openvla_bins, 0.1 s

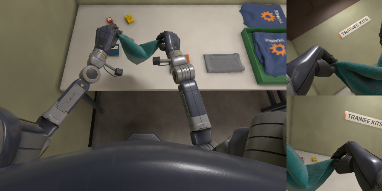R 72 -252 660, -40 -31 86, 18 -95 -26, 0, tips 16 44 123, 19 58 126, 4 57 125, -12 51 122, -27 53 109. L -111 -275 626, 29 -56 78, -18 77 61, 0, tips 14 -41 125, 24 -53 127, 5 -53 126, -13 -47 121, -28 -49 110. Base. Head 0 69. Camera 855, 0 -36 -93

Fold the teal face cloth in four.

131 125 121 127 140 125 0 128 128 128 128 128 128 128 128 128 128 128 128 128 128 128 127 130 131 128 128 128 0 128 128 128 128 128 128 128 128 128 128 128 128 128 128 128 128 128 128 128 128
